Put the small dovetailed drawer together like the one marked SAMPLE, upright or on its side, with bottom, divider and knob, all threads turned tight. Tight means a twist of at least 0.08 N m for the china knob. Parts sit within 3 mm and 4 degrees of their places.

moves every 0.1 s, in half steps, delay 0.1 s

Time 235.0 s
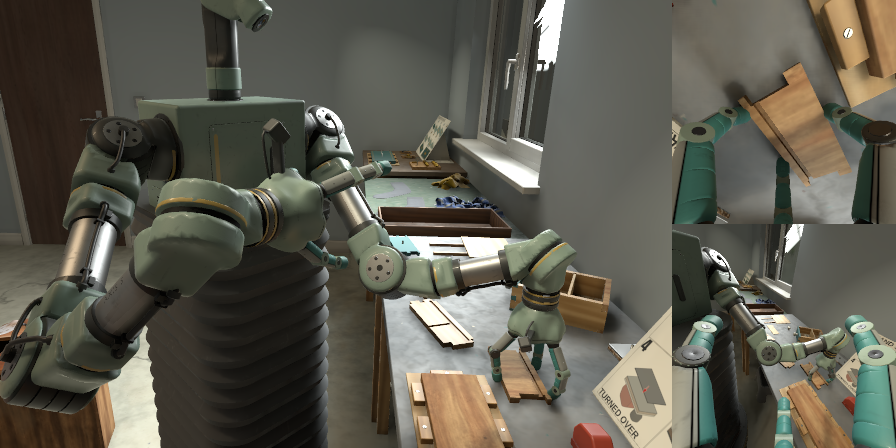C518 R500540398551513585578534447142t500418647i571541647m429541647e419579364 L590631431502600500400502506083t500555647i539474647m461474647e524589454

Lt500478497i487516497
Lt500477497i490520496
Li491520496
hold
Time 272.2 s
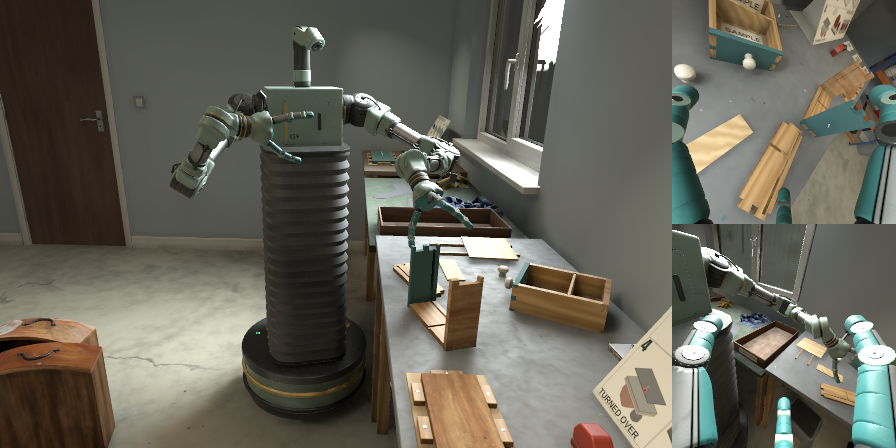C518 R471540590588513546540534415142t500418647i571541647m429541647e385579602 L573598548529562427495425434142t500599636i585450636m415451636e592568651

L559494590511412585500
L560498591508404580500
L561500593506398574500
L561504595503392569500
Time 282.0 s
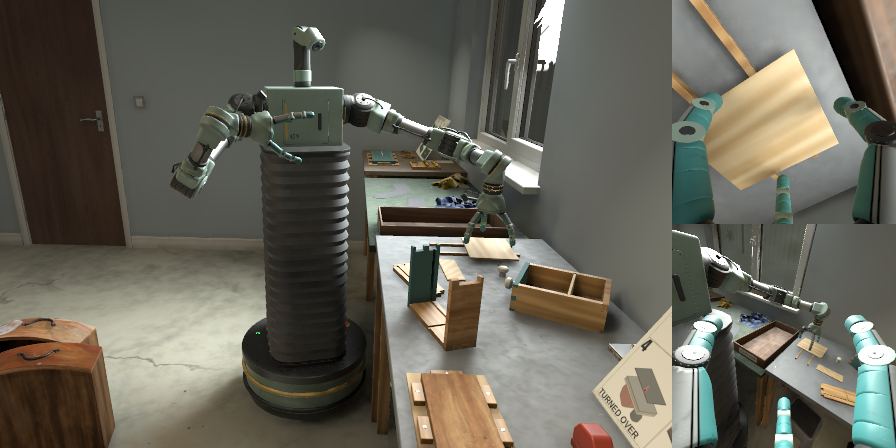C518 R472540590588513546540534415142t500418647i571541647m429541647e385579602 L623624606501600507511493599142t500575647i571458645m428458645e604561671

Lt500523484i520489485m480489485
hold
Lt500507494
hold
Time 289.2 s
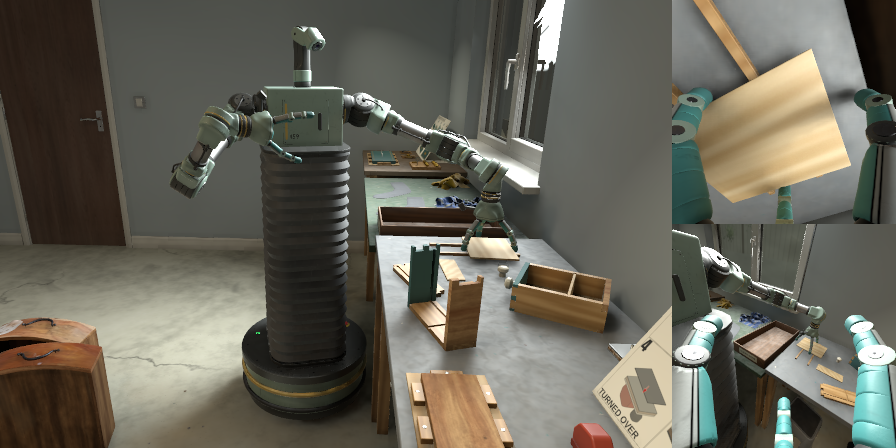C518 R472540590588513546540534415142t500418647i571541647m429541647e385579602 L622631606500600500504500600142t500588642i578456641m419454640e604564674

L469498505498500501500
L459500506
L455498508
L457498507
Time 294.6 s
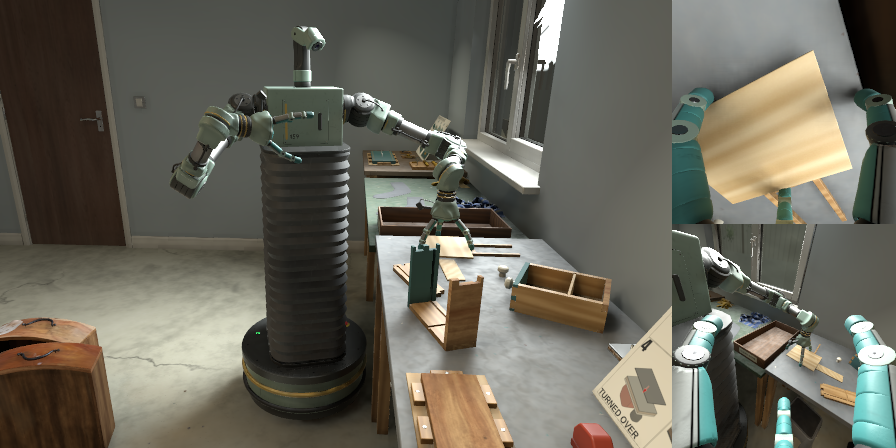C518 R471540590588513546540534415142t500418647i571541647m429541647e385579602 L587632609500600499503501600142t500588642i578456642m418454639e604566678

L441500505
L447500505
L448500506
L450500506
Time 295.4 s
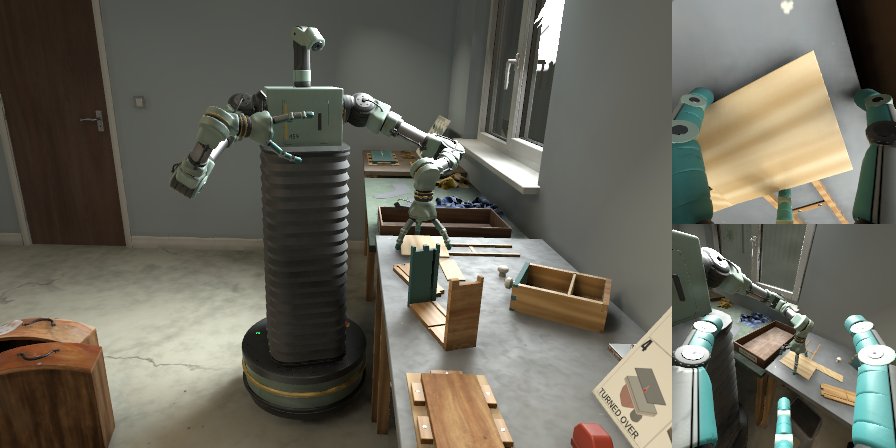C518 R471540590588513546540534415142t500418647i571541647m429541647e385579602 L569633610500600499503501600142t500588642i578456642m417454639e602569673

L451500503
L452500505501498502500
L449500504e480520476
L449500504
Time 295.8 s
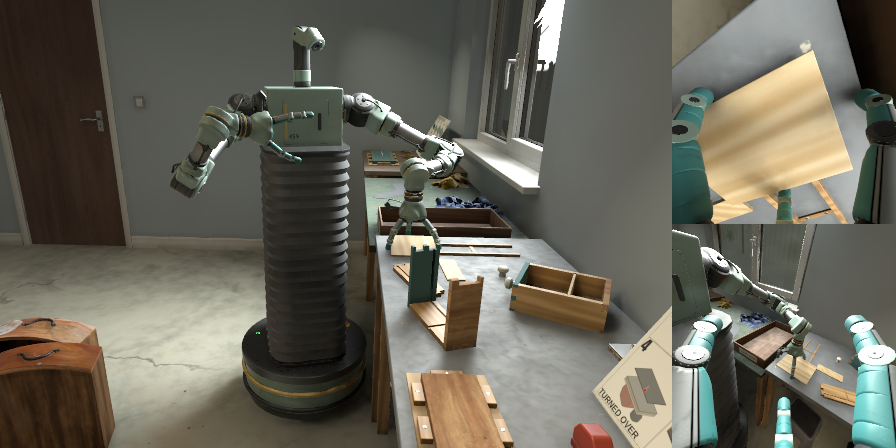C518 R471540590588513546540534415142t500418647i571541647m429541647e385579602 L561633611501600500503500600142t500588642i578456642m418454639e600571669

L444500504500498500500
L443500504500496500500t500499501i497501502
L441500505502496499500
L441500505502496499500
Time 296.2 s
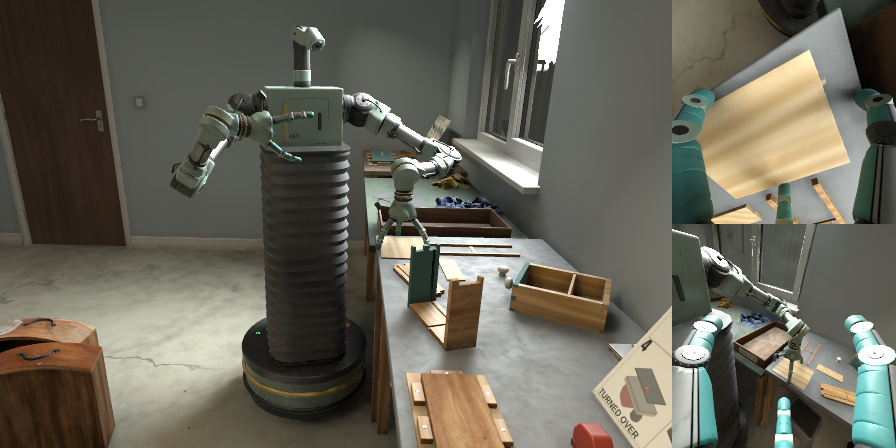C518 R471540590588513546540534415142t500418647i571541647m429541647e385579602 L552633611500600500501500600142t500589642i577456643m419454640e597573666

L444500504i497501501
L451500503500496500500
L461498502
L473498504
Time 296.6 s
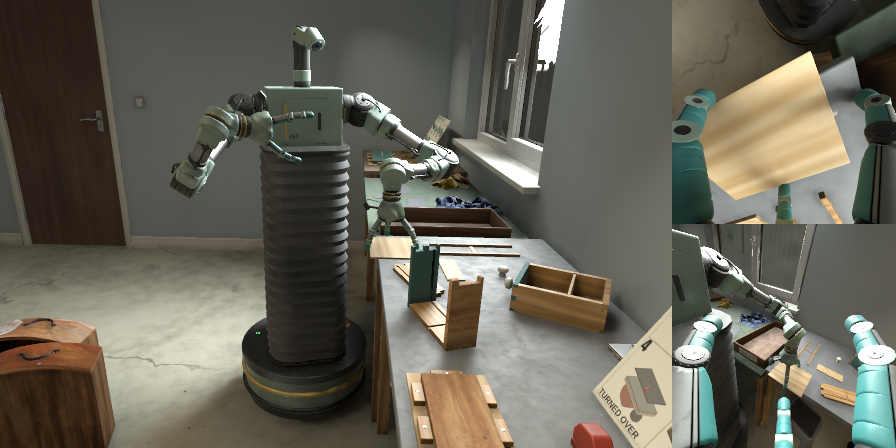C518 R471540590588513546540534415142t500418647i571541647m429541647e385579602 L543633611501600500499500600142t500589642i576457643m419454640e593575659

hold
hold
hold
L498500501
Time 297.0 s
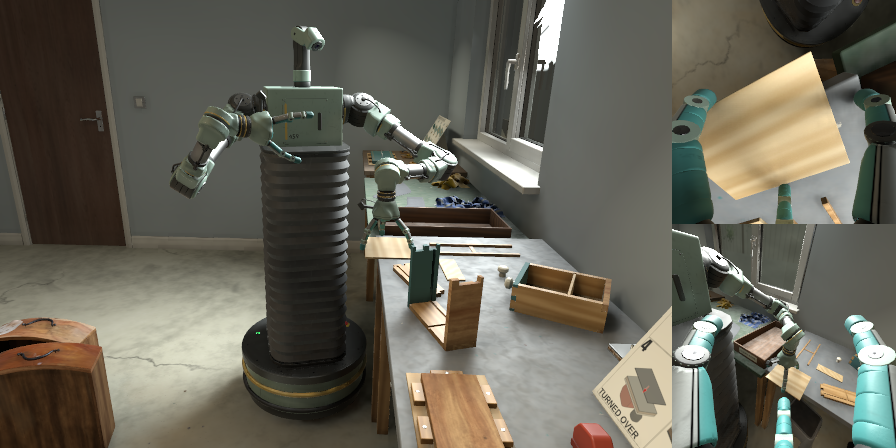C518 R471540590588513546540534415142t500418647i571541647m429541647e385579602 L540633611501600500499500600142t500588642i575457643m419454640e592576658

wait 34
L499498503500500500500
hold
hold
hold
R500498504503500501500t500501500i499500500m501500500
R503498507511498504500t500509500i492496500m508496500 Lt500501500i500499500m504501502
R507500510525496511500t500512500i490494500m510494500 Lt500505497i504497497m500499500
R515502517551490520500t500511500i491494500m509494500 Lt500509494i509494493m497497497
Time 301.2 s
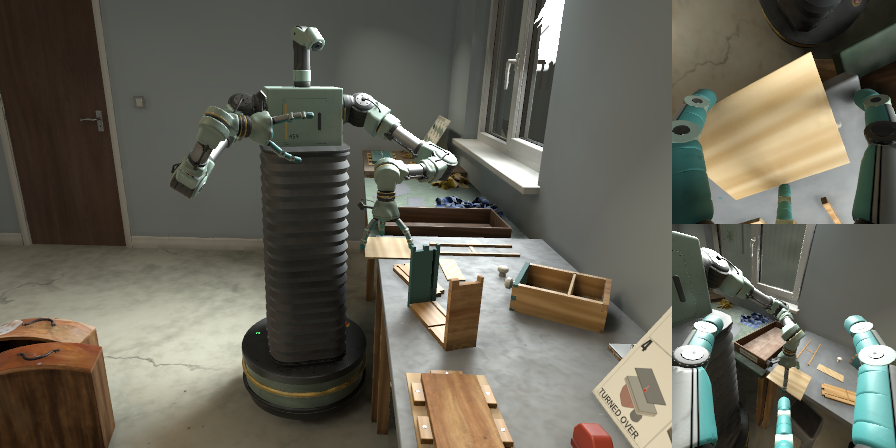C518 R472540590587513547540537416137t500423647i566539647m434539647e385579602 L540633611501600501499499600142t500589642i576457643m419454640e592575658

R521504526576486531500t500508499i491495499m509495499 L500498500t500509494i509494493m496497496
R528506531596480542500t500506500i491495500m509495500 L500494500m496497496
R529508535606478548500t500505500i491495500m509495500 L500488500t500503498
R529510535610474553500t500506500i490494500m510494500 L500470500498500501500
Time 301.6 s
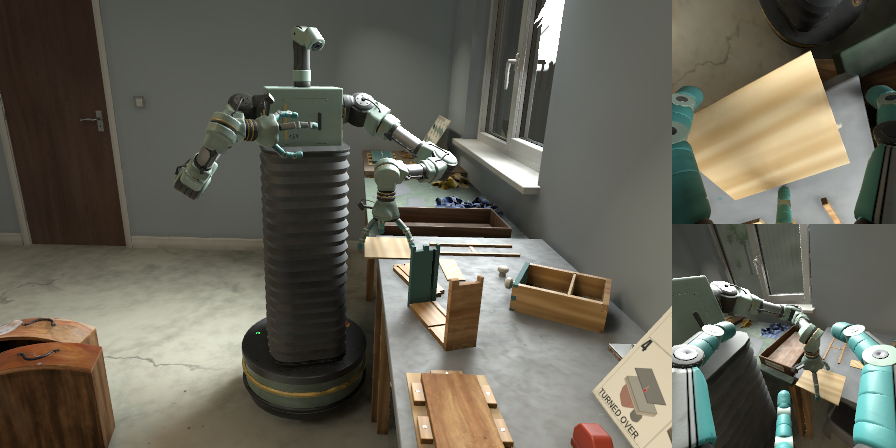C518 R475541594581506558535575444112t500434647i555532647m445532647e390581601 L540633611501600501499499600142t500598636i584451637m415451636e592575658

R528510533612474556500t500507500i490494500m510494500e545530508 L504450500
R527510529610470562500t500508500i490494500m510494500e544530509 L517426494495498498500
R528512527608468563500t500508500i490494500m510494500 L534410487489498494500
R526514523607466565500t500508500i490494500m510494500 L560402477482496489500
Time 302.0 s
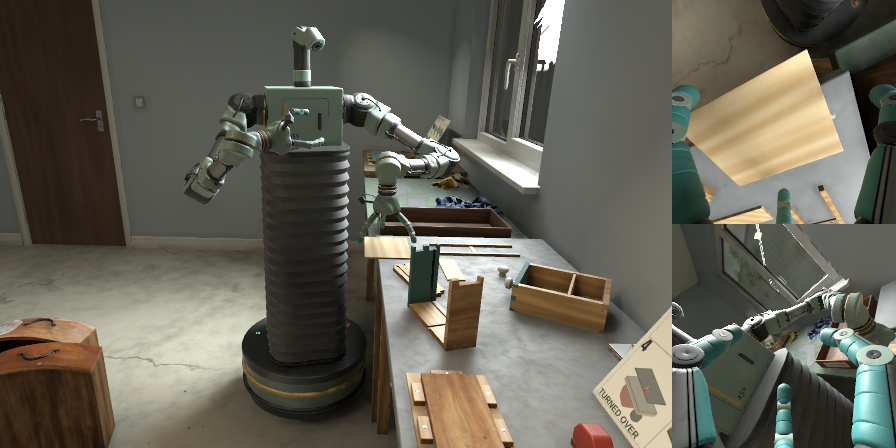C518 R479542600571491569509600505090t500442647i544525647m456525647e397586602 L542625611501600499498501600142t500599636i585451636m414450635e595569657

R527514521605464566500t500508500i490494500m510494500 L581402469475496485500
R526516519604462569500t500508500i489494500m511494500 L597402466470494483500
R527518516602460569500t500511500i489494500m511494500 L602402468467494482500
R527520512601456570500t500512500i489494500m511494500 L605400474467494480500e539452555
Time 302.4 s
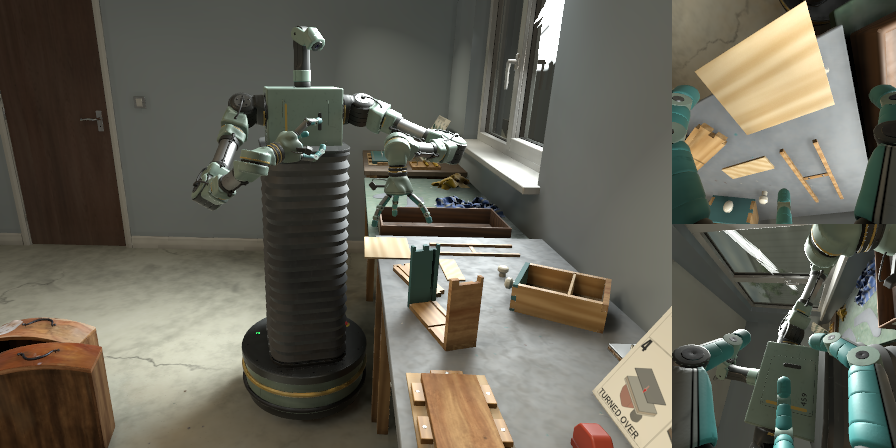C518 R484545603564473573467575557065t500452647i532519647m468518647e401591605 L555609605509598485496515599142t500599636i585451636m414450635e602558662

R527524510600454569500t500512500i495497500m505497500 L603398479467494480500e531456554
R528526507598452569500t500512500i496497500m504497500 L601394484468494479500e531458558
R528530507598450569500t500512500 L598392492468494479500
R527534505598446569500t500506498i489494496m511494496 L592394499468492479500
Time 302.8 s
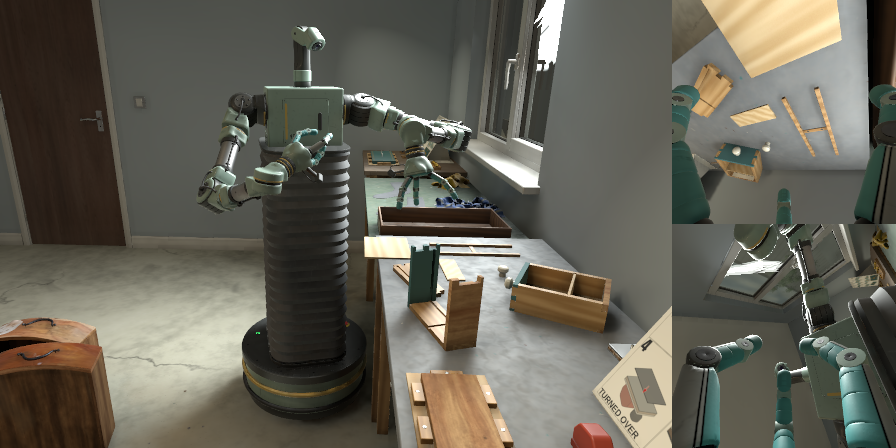C518 R489548604559458569430516570044t500467647i524514647m476514647e403594608 L573592601520592468496534594142t500599636i585451636m414450635e608550673

R528538503598444569500t500503500i499500500m501500500 L581400504471492480500
R529542500597442568500t500502500 L562420506477494484500
R529548500596442566500 L543442507483496488500
R528552498598440565500 L522468505
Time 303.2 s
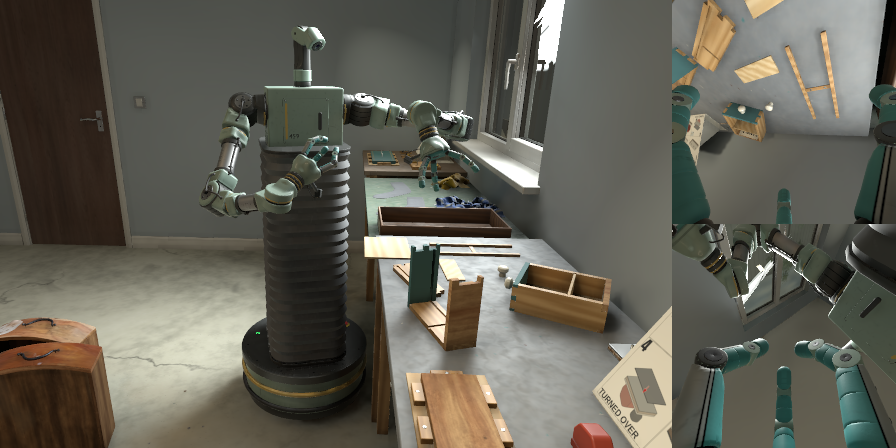C518 R494555604558444560419454535036t500472646i522513646m478513646e404597611 L586577601531584455496548588142t500599636i585451636m414450635e611544682

R528558498597440563500i501500500 L508484503
R528562498599438562500
R529568500600438560500
R529572500601438557500
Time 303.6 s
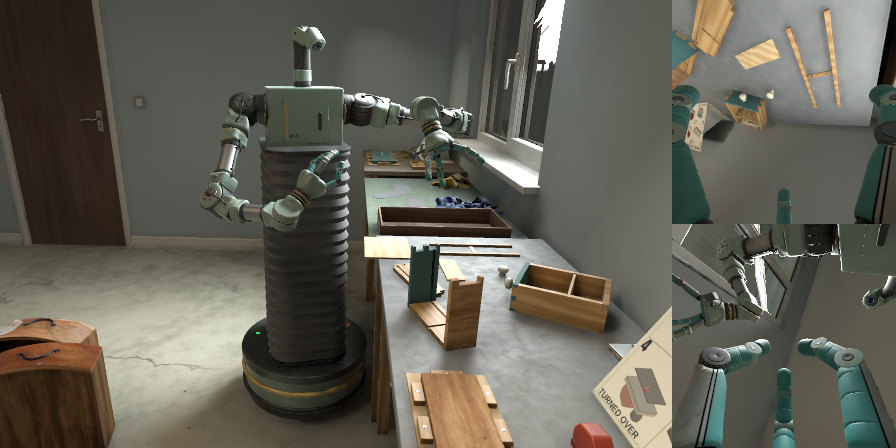C518 R499564603561436547440424474037t500473646i523513647m477513647e403599613 L589575602533582453497551586142t500599636i585451636m414450635e611543683

R529578500602438554500
R527582501601436552500
R525588502602438550500
R523594503605438546500
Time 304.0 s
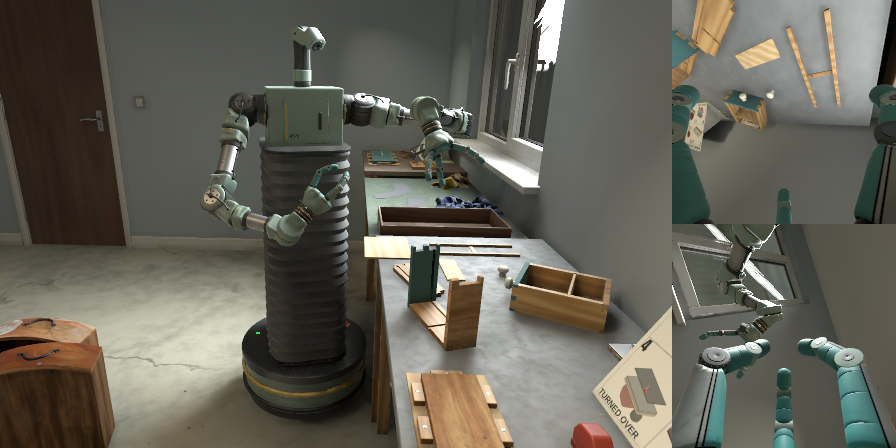C518 R504576602567434534477438425037t500473647i523513647m477513647e403601615 L589574602533582453497551586142t500599636i585451636m414450635e611543683

R522600505607440545500
R519604507608442543500
R514608507610444542500
R512612508611446539500
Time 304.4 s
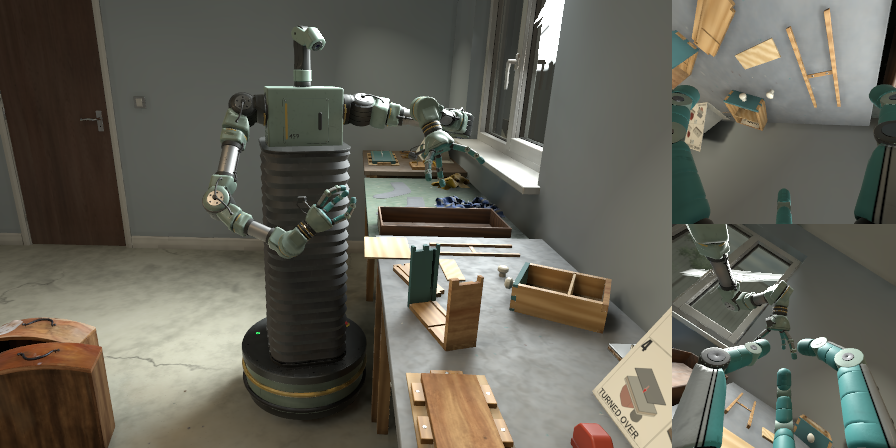C518 R508592602575437519519492402037t500473647i523513647m477513647e403602616 L589575602533582453497551586142t500599636i585451636m414450635e611543683

R509616509612448538500
R505622511615452535500
R501626511614456533500
R496626511613460530500
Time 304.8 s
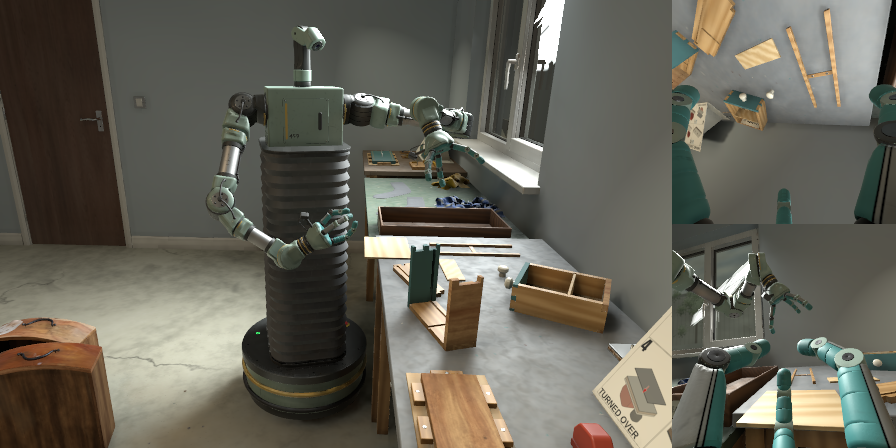C518 R510615603586449505541563434037t500473647i523513647m477513647e405604618 L589575602533582453497551586142t500599636i585451636m414450635e611543683

R492618512607466528500
R492596510587474522500
R493570508562482515500
R495538504535490508500
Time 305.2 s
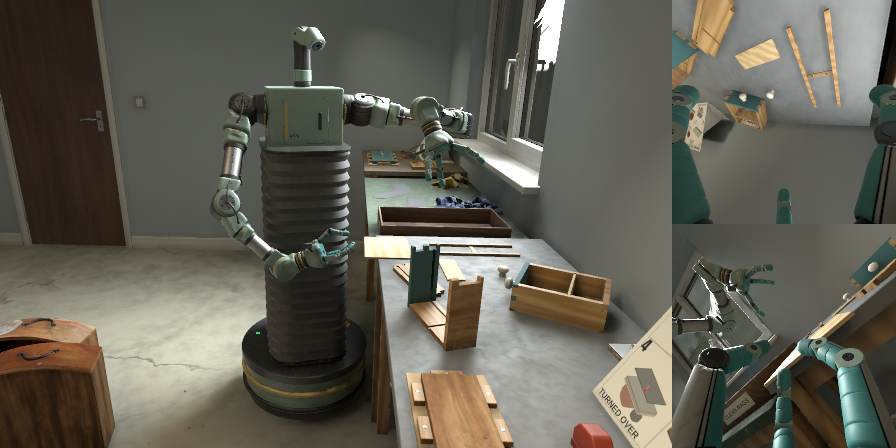C518 R510634605593463497537592487037t500473647i523513647m477513647e408605620 L589575602533582453497551586142t500599636i585451636m414450635e611543683

hold
hold
hold
hold
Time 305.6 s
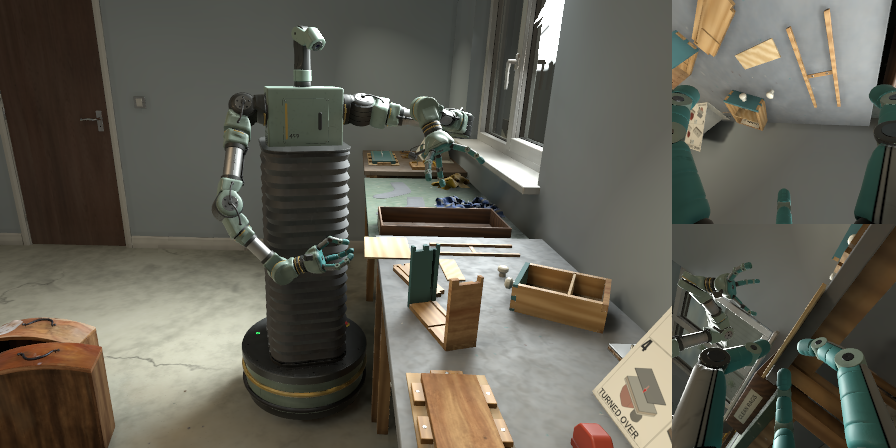C518 R510638605594466496534594498037t500473647i523513647m477513647e409606620 L589575602533582453497551586142t500599636i585451636m414450635e611543683

hold
hold
R496494502
hold
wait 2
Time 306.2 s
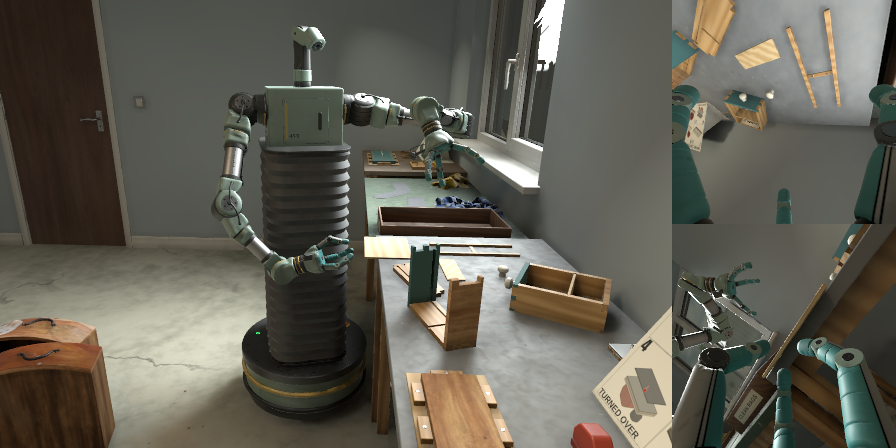C518 R510637605594466496534594498037t500473647i523513647m477513647e408605620 L589575602533582453497551586142t500599636i585451636m414450635e611543683

hold
R503494501501500506500t500502500i497499499m503498499
R509492500501500513500t500508497i489494495m511493495
R521486497501500526500t500502499i497498499m503498499e474466459
R531484497502500539500t500508497i490494496m511494496e472450445
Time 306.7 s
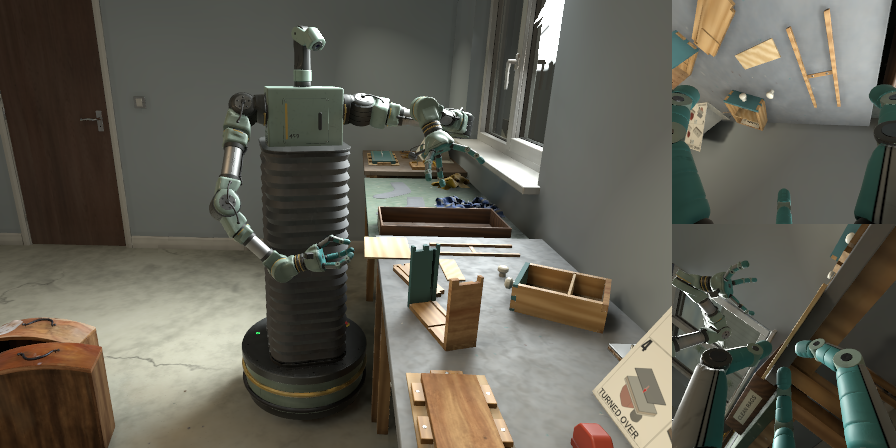C518 R511637605595470495530595498026t500478645i518510644m482510645e407605619 L589575602533582453497551586142t500599636i585451636m414450635e611543683

R540480495503500545500t500499502i503502503m497502503e480440437
R546482499503500545500t500503500i497498499m504498499e489448448
R547486501502498534500t500497502i505503503m494503503
R549490502502498523500t500498501
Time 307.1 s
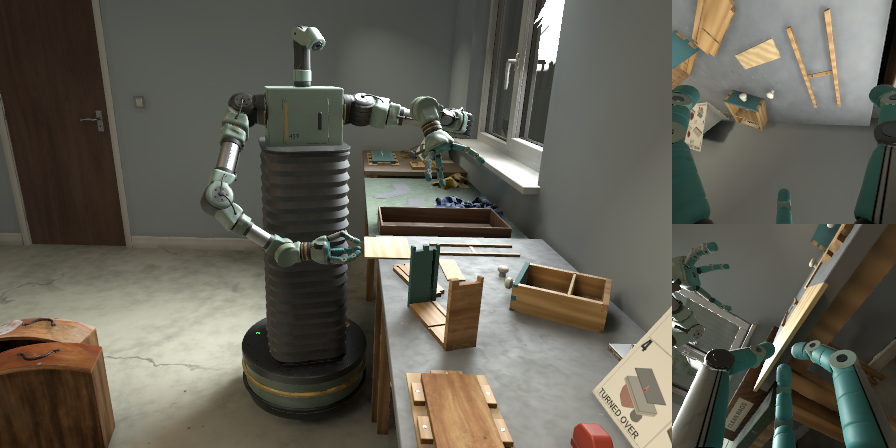C518 R519635604600495495505600500021t500480646i516509645m485509645e404595609 L589575601533582453497551586142t500599636i585451636m414450635e611543683

R547494501
R544496500
R534498498
R523496498
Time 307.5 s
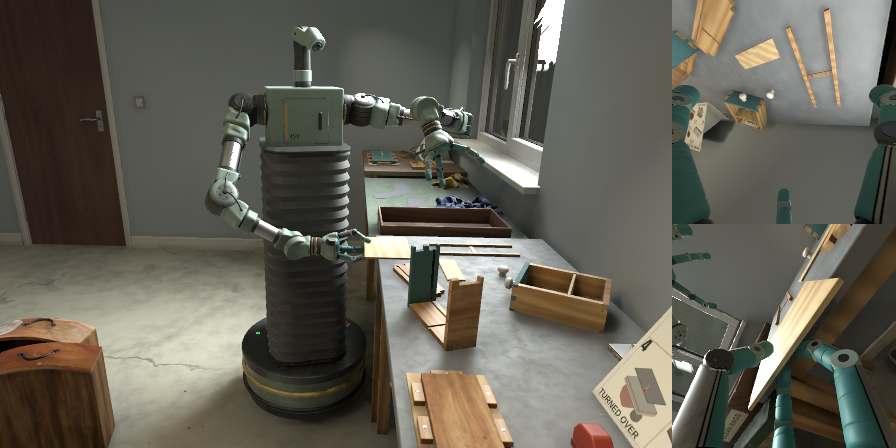C518 R526635604600500495500600500029t500478647i519511647m481511647e407595608 L589575602533582453497551586142t500599636i585451636m414450635e611543683

hold
hold
L496496502
hold
R499498503
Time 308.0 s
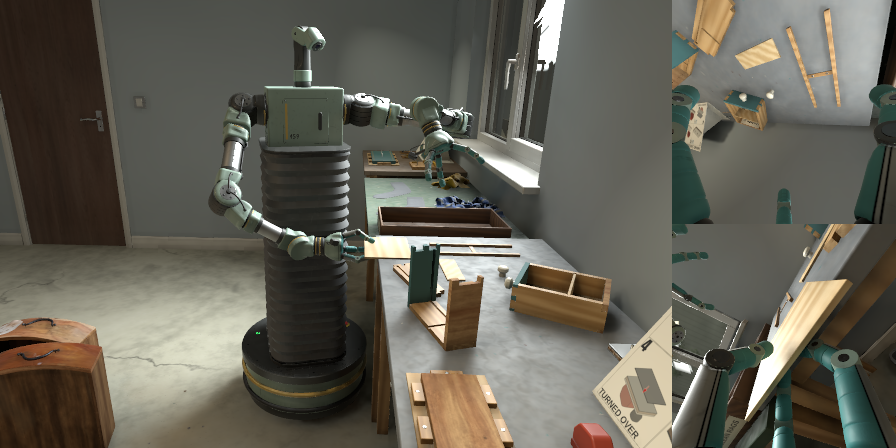C518 R528634603600500495500600500029t500478647i519511647m480511647e410595608 L589575602533582453497551586142t500599636i585451636m414450635e611543683

hold
Lt500499501m501501501
Lt500495504i496502503m504503504
Lt500489508i491505507m509505508
Lt500486510i487508510m513507510
Lt500488507i489507508m512507508
hold
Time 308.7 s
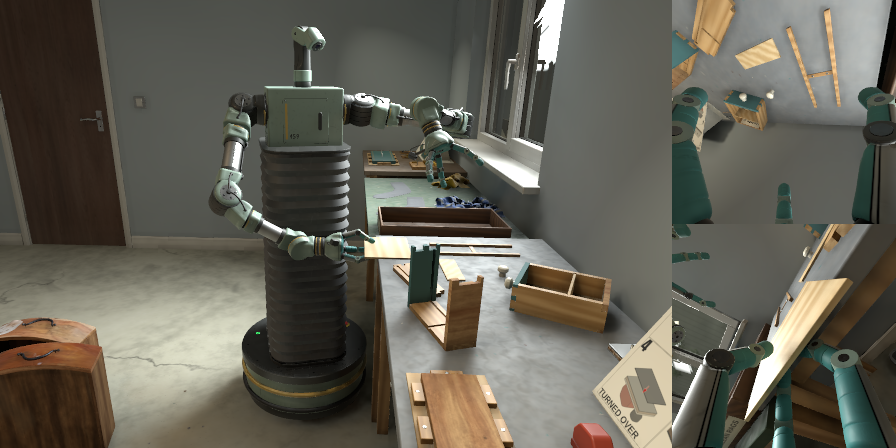C518 R528635603600500495500600500029t500478647i519511647m480511647e410595608 L589575602533582453497551586142t500587644i577456643m423456643e611543683

Lm504502502
hold
hold
Rt500505500i496498500m505497500 Lt500491500i492505500m508505500
Lt500488500i489506500m511507500
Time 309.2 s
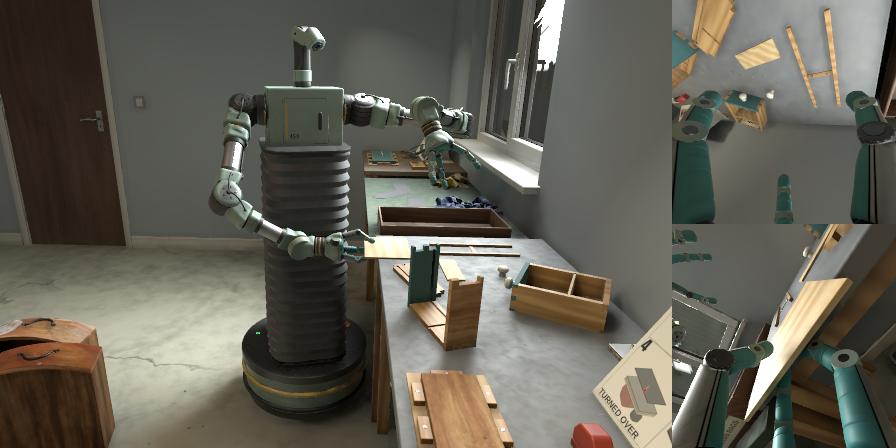C518 R528635603600500495500600500029t500478647i519511647m480511647e410595608 L589575602533582453497551586142t500582646i572459646m429459646e611543683

Rt500505500i495497500m505497500 Lt500489500i489506500m511506500
Rt500505500i495497500m505497500 Lt500492500i496502500m504502500
Rt500505500i495497500m505497500 Lt500499500i498501500m501501500
Rt500505500i495497500m506497499 Lt500502501i495503501m505503501
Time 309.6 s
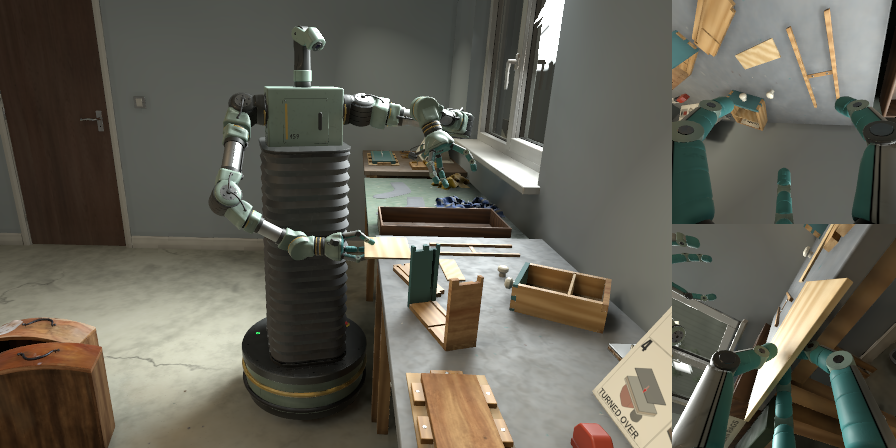C518 R528635603600500495500600500018t500483647i515509647m485508647e410595608 L589575602533582453497551586123t500570647i560465646m440465647e611543683

Rt500505500i495497500m506497499 Lt500503500i498501500m502501500
Rt500503500i499499499m506497499 Lt500501500
Rt500500499m505496499 Lt500495500i496502500m504502500
Rt500499499m505496499 Lt500496500i501500500m499500500
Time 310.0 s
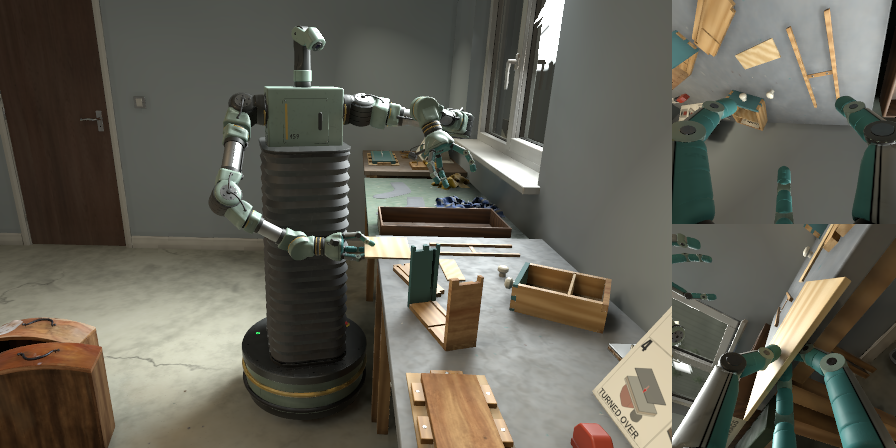C518 R528635603600500495500600500008t500488647i511507647m491507647e410595608 L589575602533582453497551586120t500571647i558467647m442467647e611543683

Rt500502499i499499499m501497499 Lt500496500i496502500m504502500
Rt500513494i487492492m513491491 Lt500499500i502499500m498499500
Rt500523487i475485482m523485480
Rt500528482i470482474m530480471
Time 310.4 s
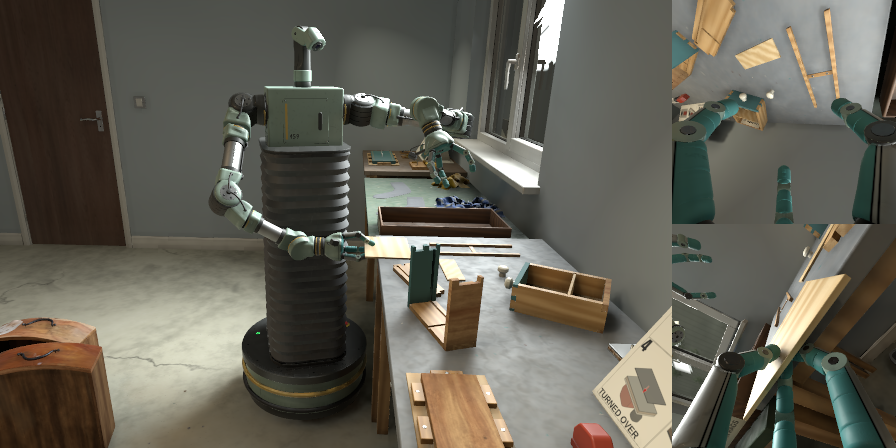C518 R528635603600500495500600500003t500488646i508506645m495505646e410595608 L589575602533582453497551586115t500567647i556468647m444468647e611543683

Ri473483477m528481473
Ri473483476
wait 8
R498494501
R498492501
R496480502 L492498497499500503500
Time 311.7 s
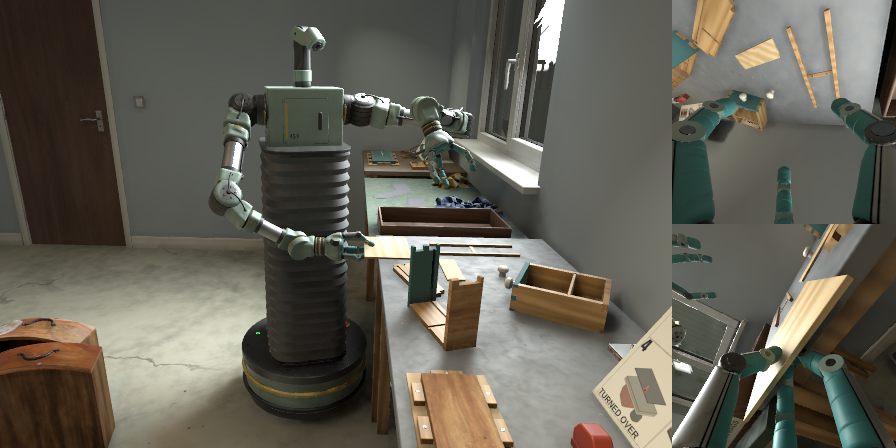C518 R528634603600500495500600500001t500490646i506505644m496505645e410595608 L589575602533582453497551586117t500567647i558467647m442467647e611543683

R492464502 L482502489496496511500
R483442497495500503500 L461508472491492524500
R470420487484500509500 L434518451488486541500
R462412480476498515500 L420520442485484549500
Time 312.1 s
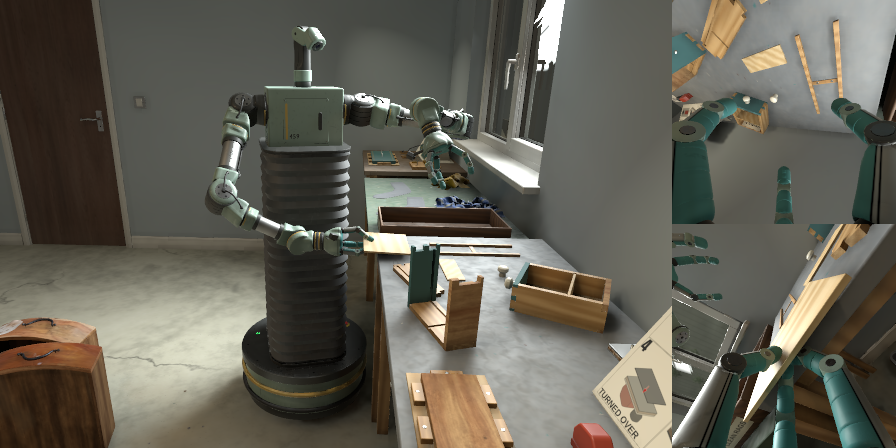C518 R526627603600502495498600498001t500490646i506505644m496505645e405593607 L584576597526583451488553584117t500567647i558467647m442467647e610545679

R457418474469496519500 L423520443486486546500
R459428473466494522500 L434514451488488541500
R461434474464494523500e449518532 L439514458488490536500
R457432469459492526500e455516532 L436512457489488538500
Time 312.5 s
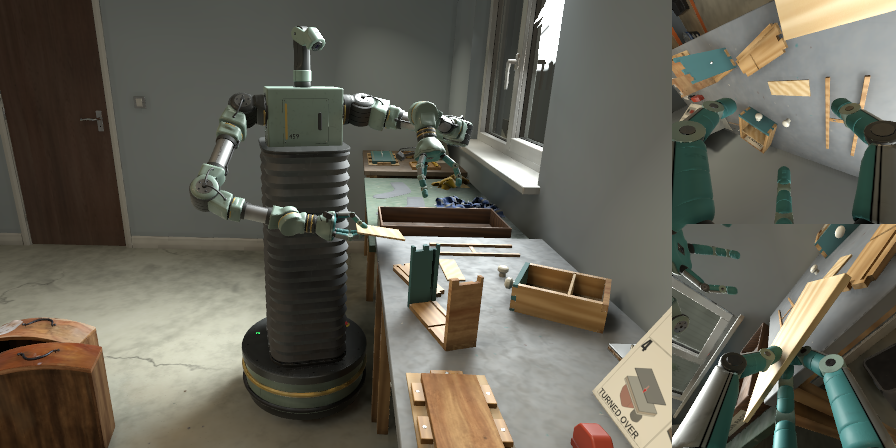C518 R520616598599512496488598482001t500490646i506505644m496505645e395591607 L573579589510584447470553579117t500567647i558467647m442467647e608549674

R441416452443486535500e452470491 L417516444488486550500
R423396432429480546500 L398518431486484559500
R412386419420472555500 L380522421485484568500
R408384415417464558500 L373518420485486573500e446588450
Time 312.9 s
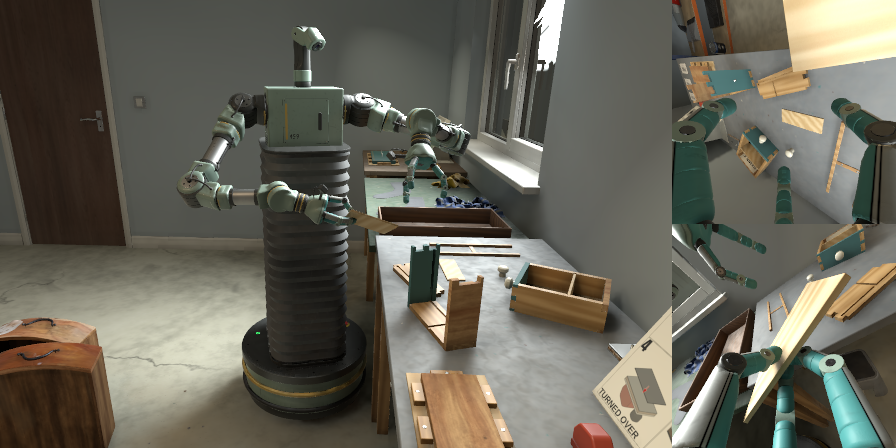C518 R509601588594535497470578445001t500490646i506505644m496505645e385582603 L556583577488579440446546571117t500567647i558467647m442467647e603559666

R408386415418456560500 L369516426486488575500
R406388416420448561500 L366514434488490578500
R406390416425440561500 L362512445490494579500
R405392414429432561500 L357512453493500580500
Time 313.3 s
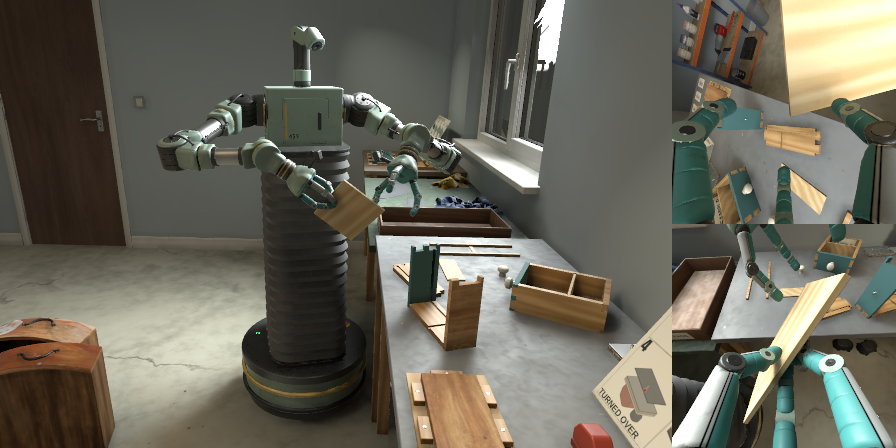C518 R496587575580560497468538413001t500490646i506505644m496505645e380556593 L537585566464566434428526565117t500567647i558467647m442467647e596570660

R407396413434426561500 L356514465496506583500
R407402413440420561500 L355518481502514585500e406604488
R407408413449414561500 L358522502508522584500e406596497
R409414412455410560500 L364524521512528583500e407588503
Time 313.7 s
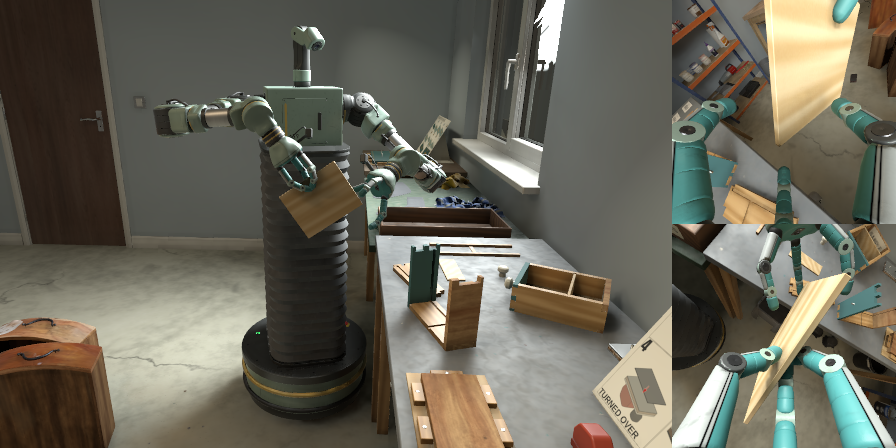C518 R477570558552585498509493401001t500490646i506505644m496505645e383528588 L509588560432537438429486569117t500567647i558467647m442467647e579591656

R409418412464406561500 L379526538517532576500e413574507
R411426413470404560500 L399526544518534567500
R412434415478406558500 L427520542516530550500
R423444423485412553500 L452514533511522534500
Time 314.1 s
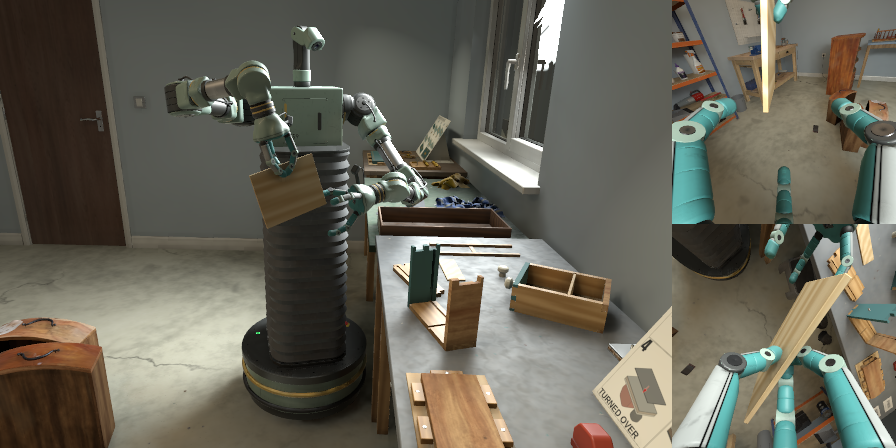C518 R462558543521598500562487423001t500490646i506505644m496505645e395514586 L491592566412511454454456577117t500567647i558467647m442467647e566602658

R439460440491430542500
R457474460496452530500 L488502512
R476486480499474518500 L496498506501502502500
hold
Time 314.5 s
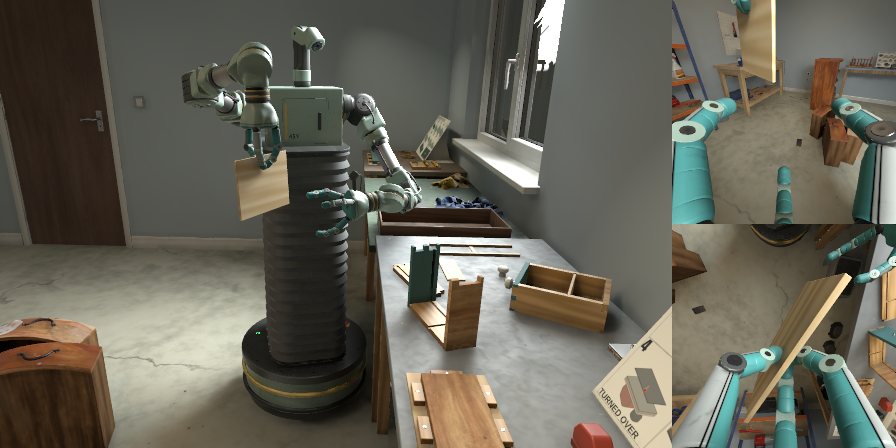C518 R453553534501600501585499447001t500490646i506505644m496505645e406510586 L487593568409505459462450578117t500567647i558467647m442467647e563604659

hold
R499498503498500501500
hold
hold
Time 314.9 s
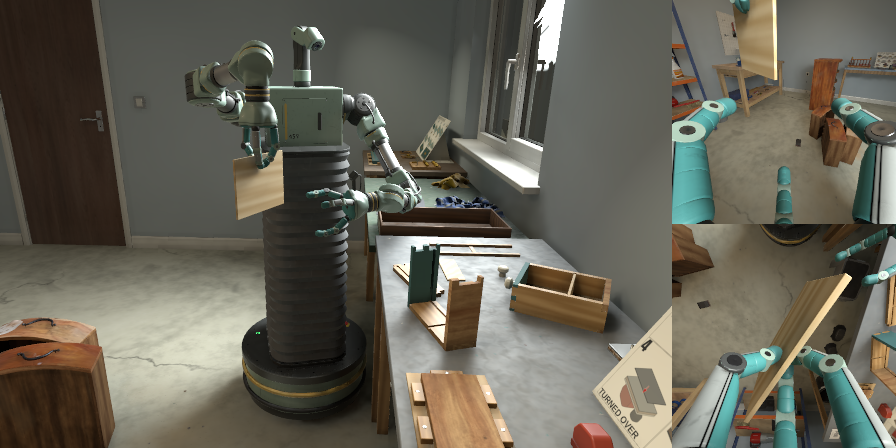C518 R452553534500600500586500449001t500490646i506505644m496505645e406509586 L487593569409506459462450578117t500567647i558467647m442467647e563604658

hold
R499498503
hold
L501498502
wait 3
B501499501
B505496507
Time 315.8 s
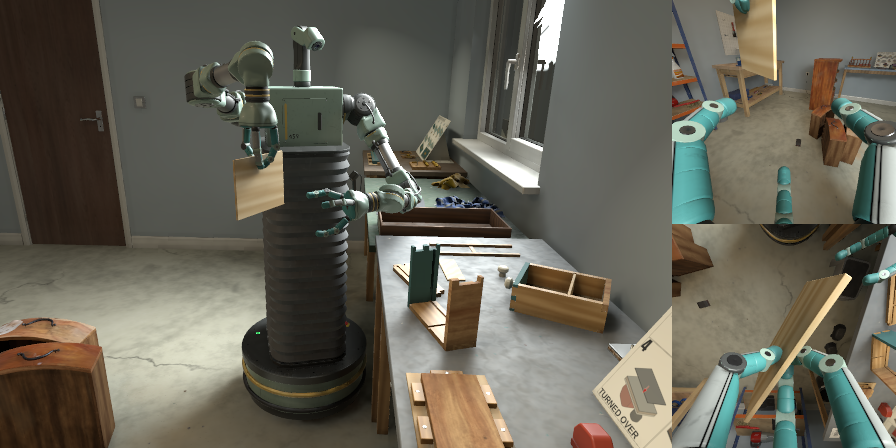C518 R452553534500600500586500448001t500490646i506505644m496505645e406510585 L487593568409506459462450578117t500567647i558467647m442467647e563604658

L499498503 B511491518
B519485531
B527480541
B533475551
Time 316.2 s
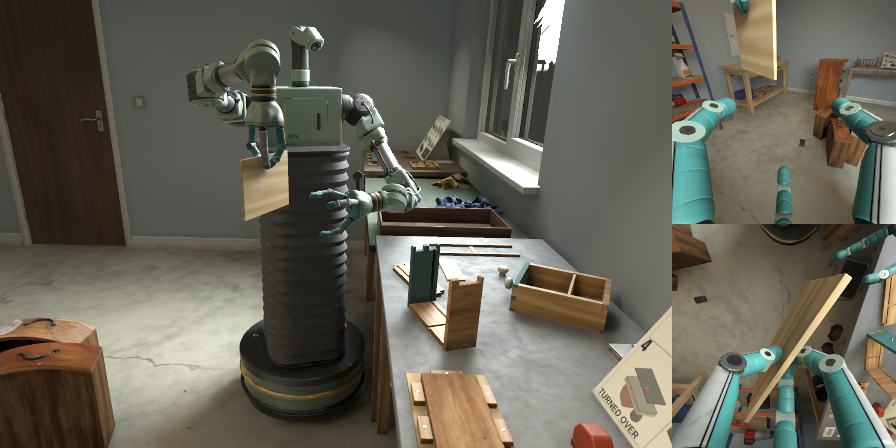C518 R460552528500600500589500454001t500490646i506505644m496505645e412510572 L493593564412505453457450575117t500567647i558467647m442467647e562604658

B539471559
B544468567
B548466573
B550464577
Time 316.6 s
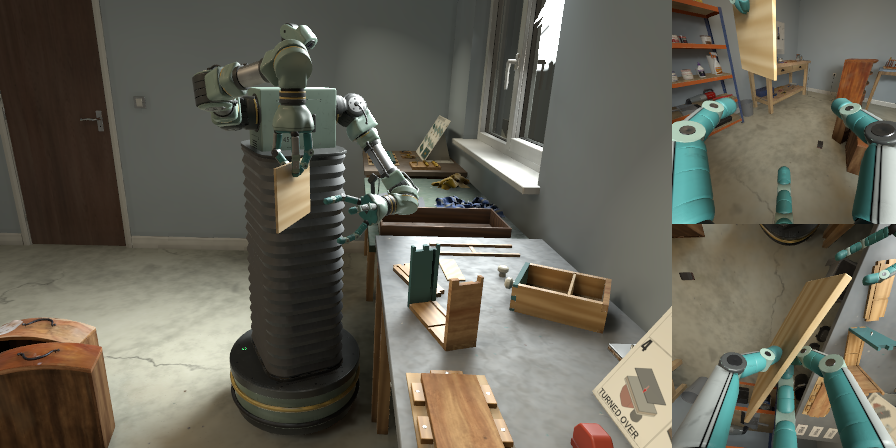C518 R482553508500600500596500471001t500490646i506505644m496505645e428510543 L508593551422506438444450566117t500567647i558467647m442467647e559604656

B552463579
B553463580
B552464579
B549465576
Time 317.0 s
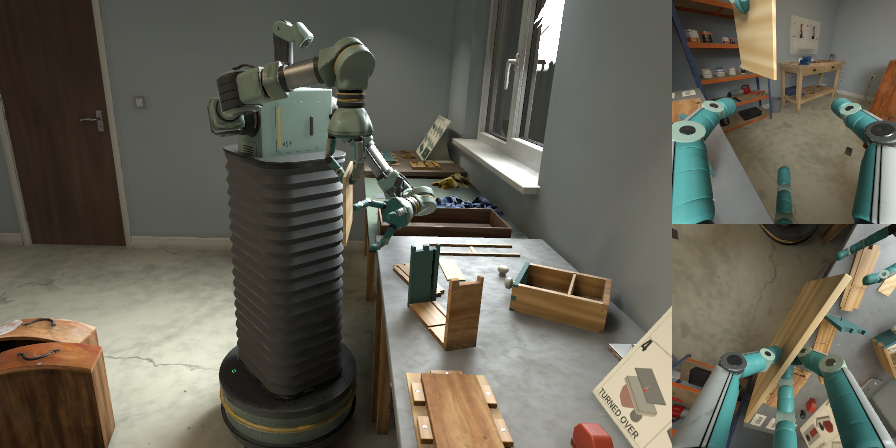C518 R511553493500600500600500491001t500490646i506505644m496505645e448510520 L528593540436506423432450553117t500567647i558467647m442467647e556604654

B546467571
B542469564
B537473556
B531477548
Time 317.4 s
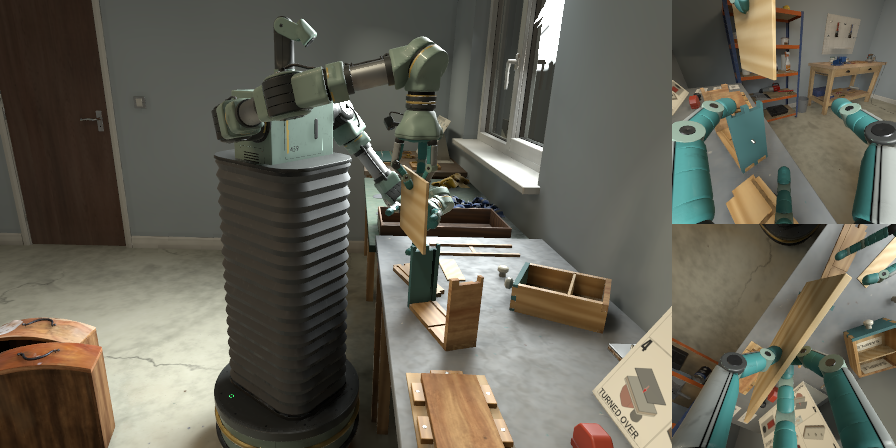C518 R544553485500600500599500513001t500490646i506505644m496505645e476510497 L550593534454506412422450538117t500567647i558467647m442467647e554604652

B524482538
B516487526
B509493514
hold
